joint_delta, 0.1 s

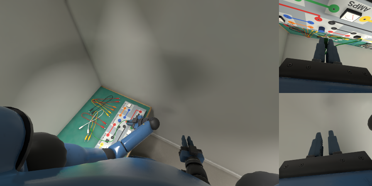R joints 0 -61 144 1 -21 -1, 284 -216 281, 87 0 -49, 0 100 0, 18. L joints -43 3 84 -45 -113 115, 381 135 118, 13 76 -63, -99 17 0, 10. Torso joints 831. Base. Camera 101 11 926, 57 9 -82, 16 -99 0

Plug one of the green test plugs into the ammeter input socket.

R497500500495500506500 L476524445556509569490 B500500500
